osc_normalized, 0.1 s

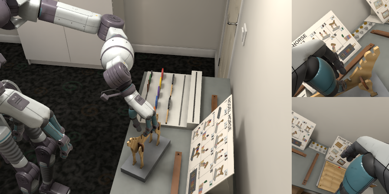R 600 -478 533, 1 0 -100, 100 0 1, 119, tips 21 -14 152, 30 130 154, 6 130 155. L 730 -58 193, 3 -3 -100, -98 18 -3, 15, tips 21 -40 153, 33 -76 155, 9 -76 154. Base. Camera 1032 -919 1152, -24 72 -65, 95 30 -2

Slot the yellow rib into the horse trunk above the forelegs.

[0.000, 0.000, 0.000, 0.000, 0.000, 0.000, -1.00, 0.000, 0.000, 0.000, 0.000, 0.000, 0.000, 0.000, 0.000, 0.000, -0.005, 0.021, 0.136, -0.001, -0.004, 0.014, 0.75, 0.000, 0.000, 0.000, 0.000, 0.000, 0.000, 0.000, 0.000, 0.000, 0.000, 0.000, 0.000]
